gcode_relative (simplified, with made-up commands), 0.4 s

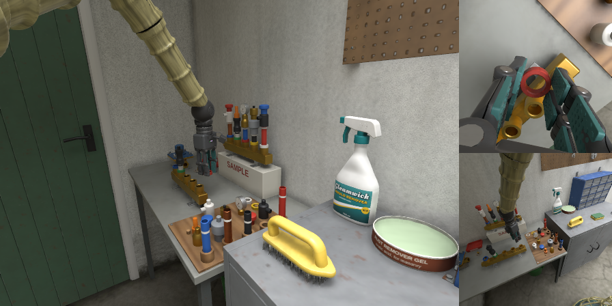R 831 -210 132, 0 -1 -100, -95 31 0, 33. Camera 16 -543 449, 92 27 -28, 27 -96 -4

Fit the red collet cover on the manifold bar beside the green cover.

G91 G1 X31.6 Y81.7 Z21.4 A-0.1 B-0.2 C3.6 S23.3
